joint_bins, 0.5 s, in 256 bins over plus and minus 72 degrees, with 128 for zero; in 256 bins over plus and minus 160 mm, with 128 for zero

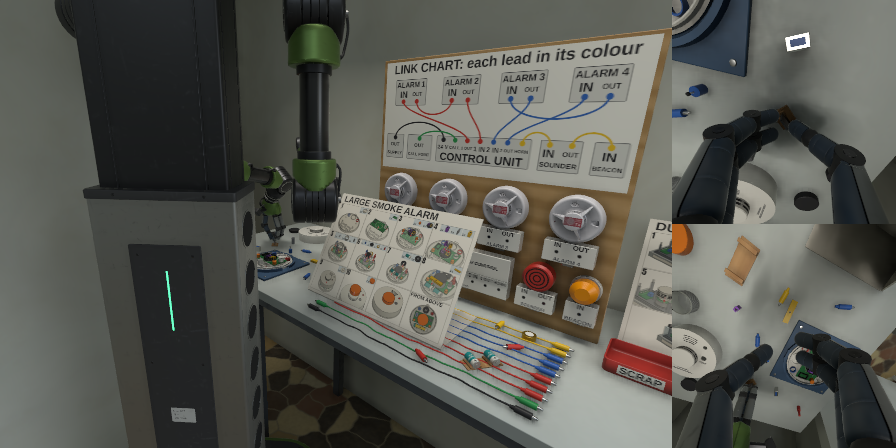R joints -8 -10 122 -12 -73 -162, 453 -190 172, 0 0 -100, -98 17 0, 24, tips 0 -21 146, 12 20 147, -12 20 147. L joints -29 33 44 -38 -75 -83, 608 -9 39, 0 -7 -100, 55 84 -6, 10, tips 0 14 145, 12 -14 146, -12 -13 146. Torso joints 738. Base. Camera -735 -308 474, 96 4 -27, 5 -100 1

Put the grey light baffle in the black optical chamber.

128 128 128 128 128 128 48 128 128 128 128 128 128 128 128 128 128 130 122 127 131 131 17 128 130 130 128 128 129 128 127 129 128 128 128 128
